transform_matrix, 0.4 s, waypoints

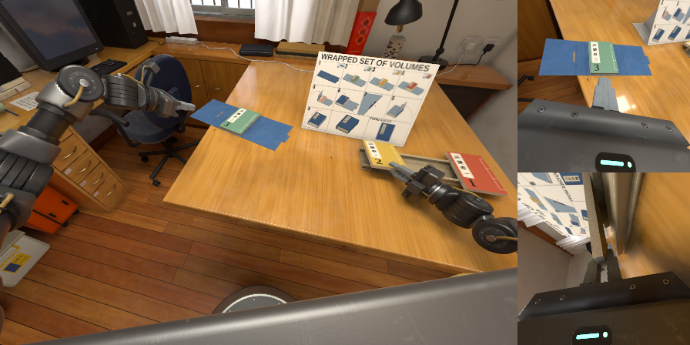R 483 -516 52, 92 37 -15, -19 7 -98, 11. L 740 151 175, 51 -65 -56, -78 -62 0, 0. Base. Camera 126 -10 543, 62 -8 -78, -13 -99 0
right matrix: 0.352 -0.193 0.916 0.483 -0.926 0.073 0.371 -0.516 -0.139 -0.978 -0.153 0.052; gripper: 0.011
left matrix: 0.349 -0.784 0.514 0.740 -0.438 -0.621 -0.650 0.151 0.828 0.001 -0.560 0.175; gripper: 0.000
base: 0.000 0.000 0.000

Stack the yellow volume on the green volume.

right matrix: 0.336 -0.200 0.920 0.495 -0.931 0.078 0.357 -0.496 -0.144 -0.977 -0.160 0.088; gripper: 0.000
